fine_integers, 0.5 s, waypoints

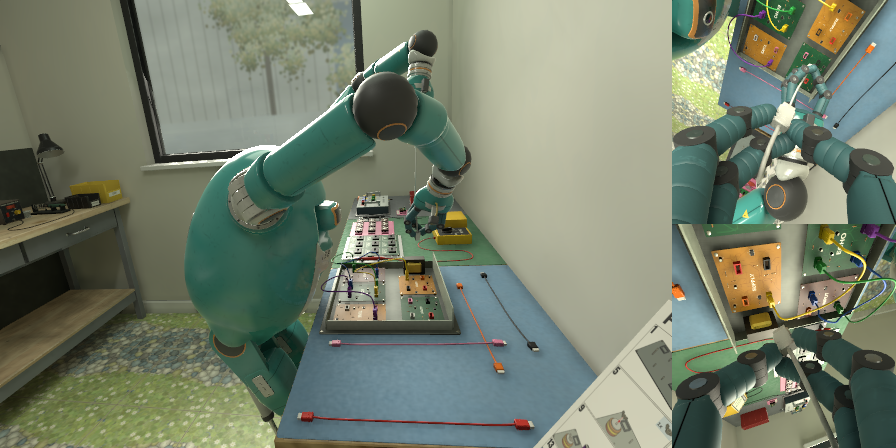R 395 -17 199, -26 51 -82, -96 -5 27, 0, tips 0 -10 145, 12 14 147, -12 0 143. L 386 38 435, -16 -33 -93, 89 36 -28, 0, tips 0 10 144, 12 -13 147, -12 2 144. Base. Camera 305 -937 501, -13 95 -28, 99 11 -8
39452,-1685,19896,-19796,20317,8512,0,0,-963,14464,1152,1382,14726,-1152,-8,14343,38602,3752,43506,16579,25485,-5763,0,0,1021,14447,1152,-1346,14707,-1152,229,14382,0,0,0

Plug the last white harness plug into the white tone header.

38077,-6182,17689,-24622,17688,8243,0,0,2095,12509,1151,-1593,13223,-1151,-1608,13343,35085,6307,35018,21474,21258,-5243,0,0,-1973,12510,1151,1546,13211,-1151,2129,13182,13,-4,2
